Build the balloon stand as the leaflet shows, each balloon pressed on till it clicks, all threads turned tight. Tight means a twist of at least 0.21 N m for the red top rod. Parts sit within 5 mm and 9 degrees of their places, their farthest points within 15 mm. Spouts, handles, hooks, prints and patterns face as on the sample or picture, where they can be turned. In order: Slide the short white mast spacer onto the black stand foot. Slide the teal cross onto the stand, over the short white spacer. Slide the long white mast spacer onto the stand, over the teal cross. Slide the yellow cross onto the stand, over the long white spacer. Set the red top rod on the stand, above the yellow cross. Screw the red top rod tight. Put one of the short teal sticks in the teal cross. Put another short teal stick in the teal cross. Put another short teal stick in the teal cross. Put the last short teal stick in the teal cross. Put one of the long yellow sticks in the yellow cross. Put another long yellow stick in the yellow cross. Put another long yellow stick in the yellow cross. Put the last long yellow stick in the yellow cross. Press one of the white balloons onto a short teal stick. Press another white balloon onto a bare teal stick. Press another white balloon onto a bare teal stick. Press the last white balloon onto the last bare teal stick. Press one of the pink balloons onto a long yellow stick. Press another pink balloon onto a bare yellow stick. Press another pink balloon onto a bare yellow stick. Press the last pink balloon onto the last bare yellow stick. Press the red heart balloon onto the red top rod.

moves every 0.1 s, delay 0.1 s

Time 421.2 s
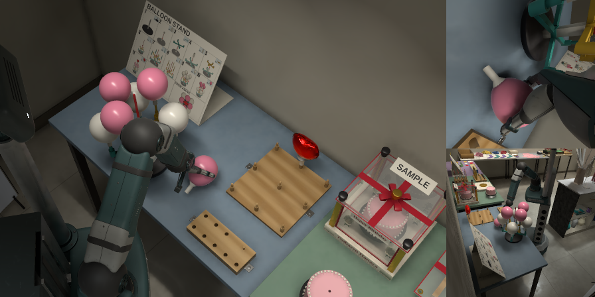C555 R478885502568572515443539572092t514493624i522600626m504599626e447755439

Rt501495498i500507498
Rt501496499i500504499
hold
Rm500501499
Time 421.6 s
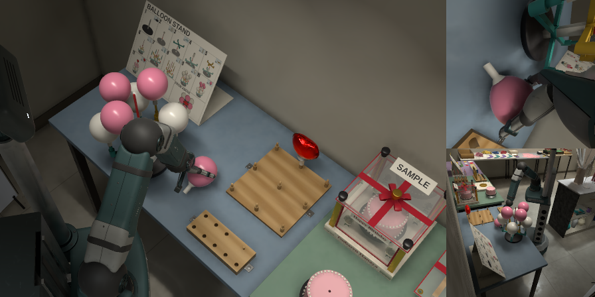C555 R478885502568572515443539572096t515488623i522606624m504606626e447755439

hold
hold
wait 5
R500493500
R500486500
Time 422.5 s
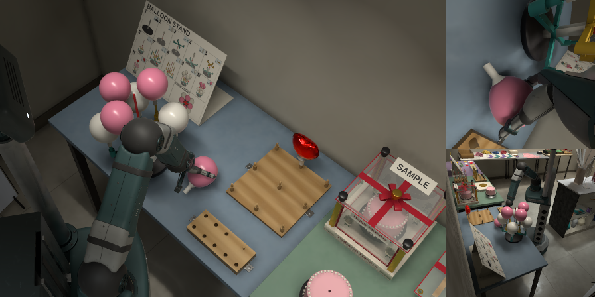C555 R478885502568572514443539572096t515487623i522606624m504606625e447754438

R500480499
R500476499
R500478499
R501483500
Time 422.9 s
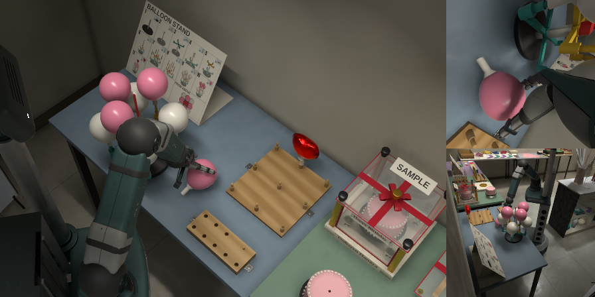C555 R477876502568572515443539572096t515488623i522606624m504606625e445748433

R501491500500500500500
hold
hold
R500500500
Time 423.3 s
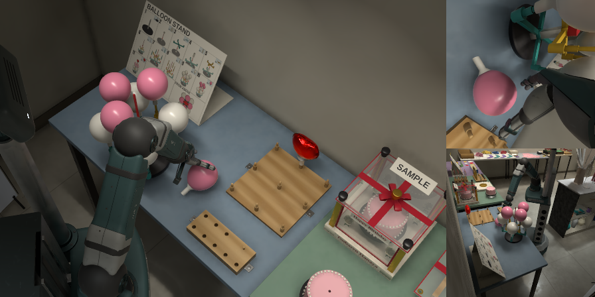C555 R478872502568572515443539572096t515488623i522606624m504606625e444746432

hold
R501499501498503503500
R501499501496506506500
R502499502494509508500
R502499503492511510500
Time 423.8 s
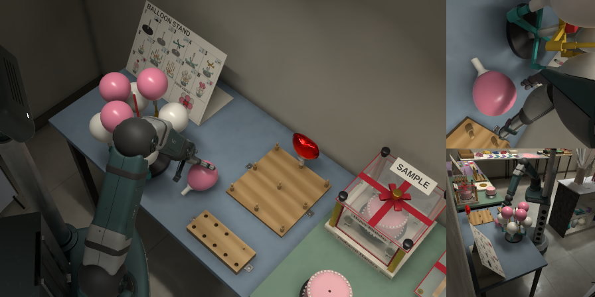C555 R478872502564576508445539574096t515488623i522606624m504606625e445747432

R503499503491513510500
R503499503490513510500
R502499504490513510500
R502499504491514509500
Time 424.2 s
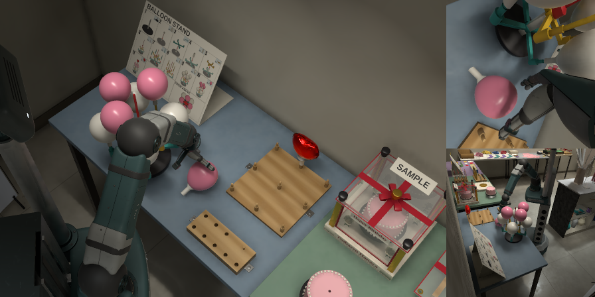C555 R478872503552584485454542578096t515488623i522606624m504606625e447750435

R503499503491514508500
R503499503490514508500
R503500503490514507500
R504500503490514507500
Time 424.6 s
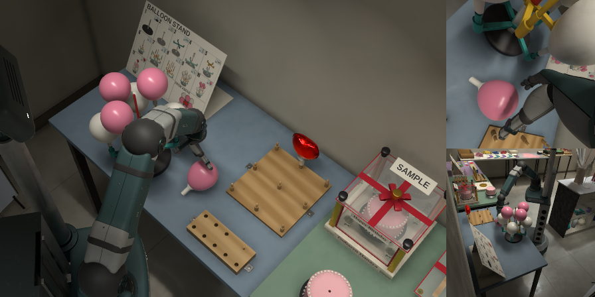C555 R479872503536586464465548580096t515488623i522606624m504606625e449756439

R504500503490515506500
R503501503490515506500
R503501502489514505500
R503501502489514505500
